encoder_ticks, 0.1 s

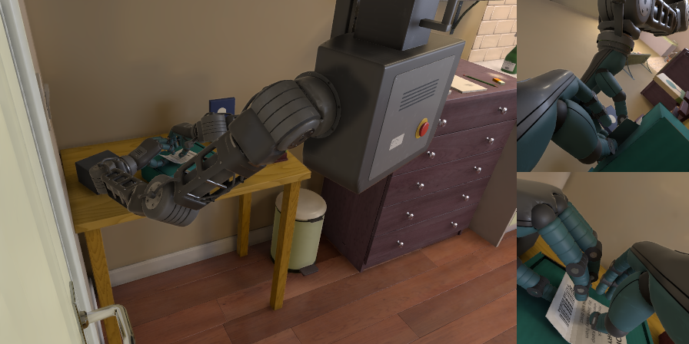R joints 48 1 -75 77 -10 -72 77, 599 115 90, 37 1 -93, 93 3 37, 26, tips 15 28 123, 21 69 125, 4 70 125, -13 69 122. L joints 32 26 -28 51 -45 81 65, 580 163 95, 22 -83 -52, 6 54 -84, 17, tips 16 -29 124, 21 -61 125, 4 -61 125, -13 -62 121. Torso joints 425. Base. Camera -390 755 752, 58 -61 -53, -69 -72 7
2592,2062,1195,2925,1934,1229,2920,26,15,28,123,21,69,125,4,70,125,-13,69,122,2416,2348,1732,2628,1530,2969,2786,17,16,-29,124,21,-61,125,4,-61,125,-13,-62,121,425,0,0,2048

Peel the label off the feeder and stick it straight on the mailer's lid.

2588,2062,1189,2916,1927,1235,2927,39,17,15,126,21,69,125,4,69,125,-13,69,122,2414,2355,1734,2633,1532,2970,2790,20,15,-28,124,21,-62,125,4,-61,125,-13,-62,121,424,0,0,2048
